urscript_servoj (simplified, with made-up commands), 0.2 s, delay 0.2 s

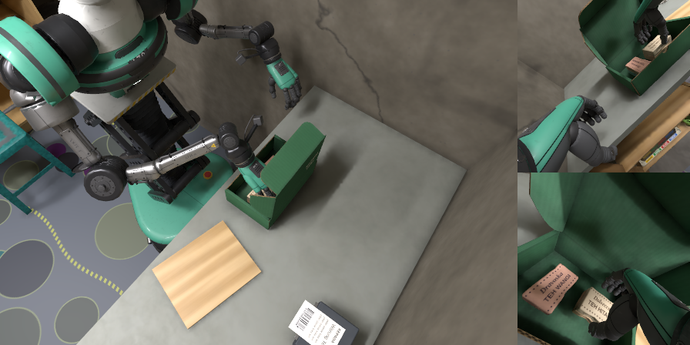R joints 39 12 -53 95 6 -84 53, 511 12 863, -1 0 -100, 100 1 -1, 66, tips 15 6 124, 21 87 125, 4 87 125, -13 88 121, -28 89 109. L joints -19 19 19 136 34 -75 -9, 370 296 890, 7 -1 -100, -98 19 -7, 52, tips 15 -13 124, 21 -80 125, 4 -80 125, -12 -81 121, -27 -82 109. Torso joints 298. Base. Camera 754 -345 1755, -28 38 -88, 80 61 1
right: servoj([0.6810, 0.2127, -0.9205, 1.6570, 0.1083, -1.4653, 0.9188])
right: rq_move(80)
right: set_thumb([0.015, 0.006, 0.124])
right: set_index([0.021, 0.087, 0.125])
right: set_middle([0.004, 0.087, 0.125])
right: set_ring([-0.013, 0.088, 0.121])
right: set_little([-0.028, 0.089, 0.109])
left: servoj([-0.3309, 0.3351, 0.3340, 2.3736, 0.5874, -1.3138, -0.1523])
left: rq_move(117)
left: set_thumb([0.015, -0.013, 0.124])
left: set_index([0.021, -0.080, 0.125])
left: set_middle([0.004, -0.080, 0.125])
left: set_ring([-0.012, -0.081, 0.121])
left: set_little([-0.027, -0.082, 0.109])
set_torso([0.298])
set_base([0.000, 0.000, 0.0000])

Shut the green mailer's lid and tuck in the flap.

right: servoj([0.6788, 0.2633, -0.9013, 1.9084, 0.1413, -1.6761, 0.9313])
right: rq_move(79)
right: set_index([0.021, 0.088, 0.125])
right: set_ring([-0.012, 0.088, 0.121])
left: servoj([-0.3329, 0.3341, 0.3327, 2.3741, 0.5853, -1.3120, -0.1525])
left: rq_move(118)
left: set_middle([0.004, -0.079, 0.125])
left: set_ring([-0.012, -0.080, 0.121])
left: set_little([-0.027, -0.083, 0.109])
set_base([0.000, 0.000, -0.0002])
